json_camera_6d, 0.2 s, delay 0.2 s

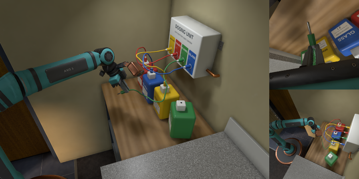R -43 0 979, 47 70 54, 18 -68 71, 9. Camera 1630, -2 -79 -61
{"arm": {"position": [-0.043, 0.000, 0.979], "rotation": [-0.863, 0.240, 0.445, 0.181, -0.676, 0.715], "gripper": 0.009}}

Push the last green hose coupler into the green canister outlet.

{"arm": {"position": [0.006, -0.016, 0.887], "rotation": [-0.731, 0.647, 0.218, -0.348, -0.628, 0.696], "gripper": 0.000}}
